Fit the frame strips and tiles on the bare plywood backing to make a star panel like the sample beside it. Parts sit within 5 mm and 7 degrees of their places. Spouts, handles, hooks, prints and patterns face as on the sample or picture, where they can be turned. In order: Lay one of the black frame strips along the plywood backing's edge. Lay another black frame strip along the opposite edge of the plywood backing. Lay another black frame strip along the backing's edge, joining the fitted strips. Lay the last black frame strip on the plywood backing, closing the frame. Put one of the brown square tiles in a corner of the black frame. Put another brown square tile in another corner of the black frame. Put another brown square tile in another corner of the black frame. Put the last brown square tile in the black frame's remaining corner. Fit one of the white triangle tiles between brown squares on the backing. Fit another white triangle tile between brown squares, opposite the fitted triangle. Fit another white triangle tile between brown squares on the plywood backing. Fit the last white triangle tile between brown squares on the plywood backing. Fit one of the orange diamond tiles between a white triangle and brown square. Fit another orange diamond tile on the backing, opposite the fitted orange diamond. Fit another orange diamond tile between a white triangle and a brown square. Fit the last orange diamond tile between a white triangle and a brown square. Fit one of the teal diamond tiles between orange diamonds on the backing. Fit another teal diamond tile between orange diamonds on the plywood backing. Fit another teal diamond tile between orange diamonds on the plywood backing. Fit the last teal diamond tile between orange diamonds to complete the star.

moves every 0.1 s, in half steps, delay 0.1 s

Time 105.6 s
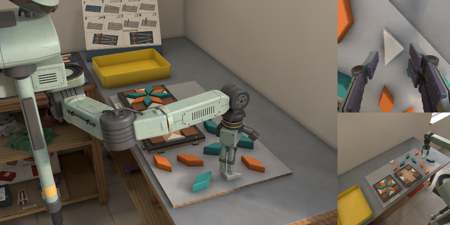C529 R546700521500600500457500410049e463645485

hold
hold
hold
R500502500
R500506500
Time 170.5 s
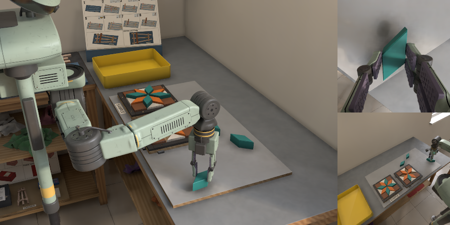C529 R523701512500600500595500470037e442652473

R478452550499486501500
R471460572500480500500e508462509
R465476583500476500500e507456510
R462486589500474500500e514468512
R460496590501474501500e522486512
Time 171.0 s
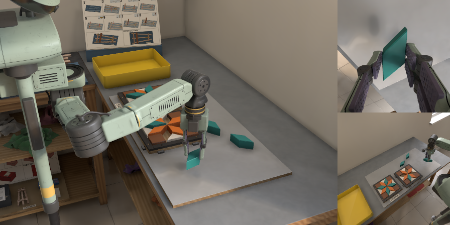C529 R516691528500600499599499486037e444642475

R463500590501476501500
R463500587501476501500
R462500589501474501500
R462500589501474501500
R463500590501476501500
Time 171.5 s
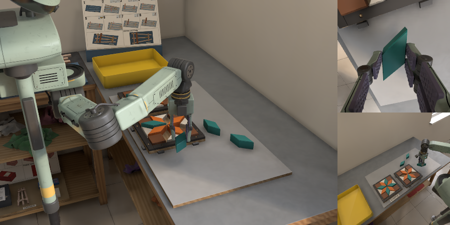C529 R505690553500600499599500510037e452639479

R463500587501476499500
R463500587501476499500
R466502579501478501500
R473502568501480501500
R479502549501486501500
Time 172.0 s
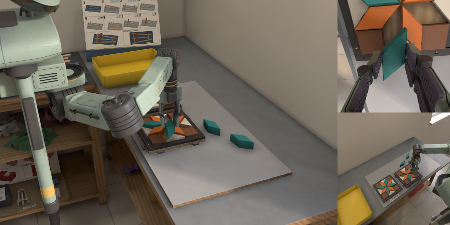C529 R496691575500600499595500531037e465636489

R486502529500492500500
R495502513
hold
hold
hold
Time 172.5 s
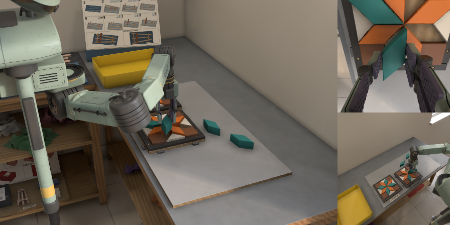C529 R493691581500600499593500537037e471636494

R500502500
R499506501503500500500
R499510501
R500510500500500500500
R500510500
R500510500
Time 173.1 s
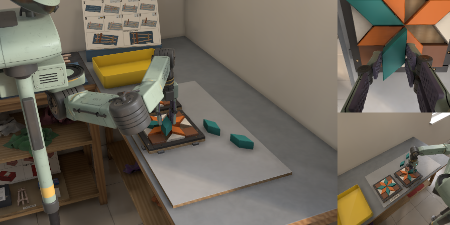C529 R493693581500600500593500536037e471637493

R500510500
R500510500
R500510500
R500510500
R500510500
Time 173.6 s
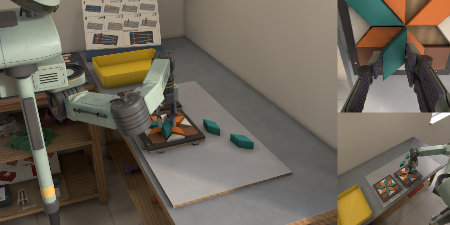C529 R493696581500600500593500537037e471638493

R500512500
R500510500
R500510500
R500510500
R500510500
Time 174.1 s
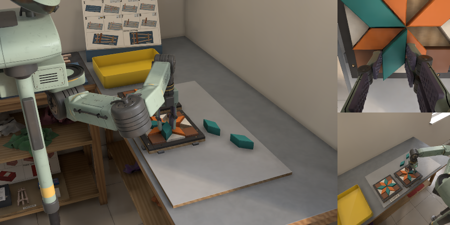C529 R493698581500600500593500537037e471639493

R500510500
R500508500
R500506500
hold
hold
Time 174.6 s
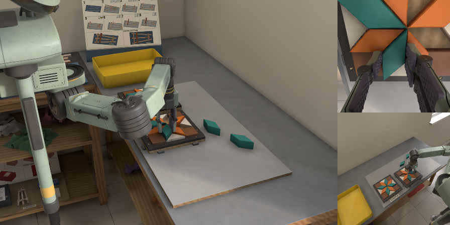C529 R493701581500600500593500537037e471640493

R500500500500500500510
R500500500500500500509
hold
hold
hold
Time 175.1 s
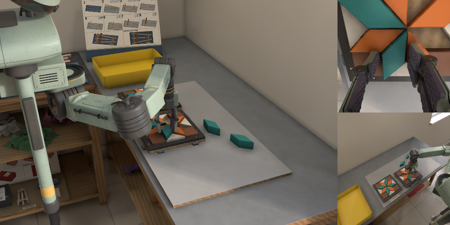C529 R493701581500600500593500537046e471640493

hold
R500490500
R503480500500500500506
R516468497
R533462495500498500500
R560464489500496500500
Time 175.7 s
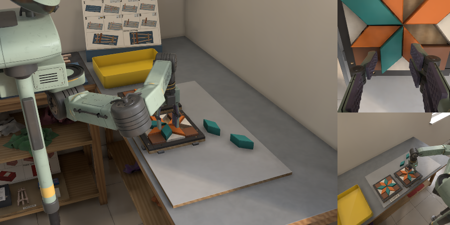C529 R495696580500600500593500537052e471639493

R584476486500494500500
R599486484500494500500
R603494482500494500500
R603498482499494499500
R603502482499494499500
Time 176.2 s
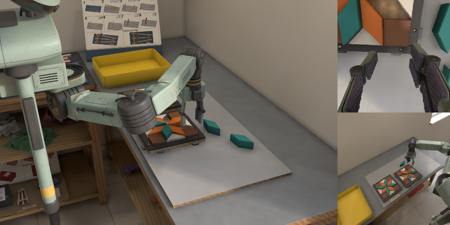C529 R519691577499600501591501542053e475639497

R606502483499494499500
R604504484
R606510483500496497500
R606520483500494497500
R596530483500494497500
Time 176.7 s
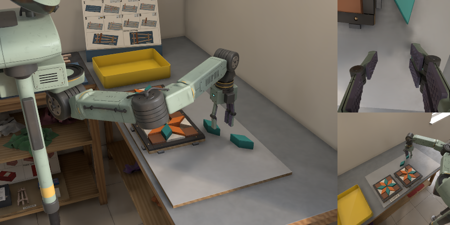C529 R548692572499600500589501546052e484641507

R580536487500494497500
R559530490
R536518495
R517508498
hold
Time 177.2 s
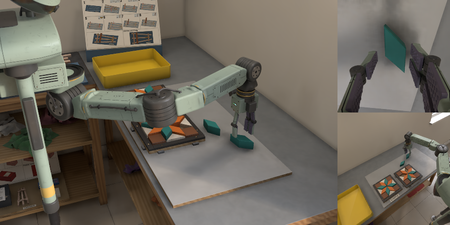C529 R564699569499600501587500549053e490646517

hold
R500500500
R500502500
R501508499
R501516499
R501520499
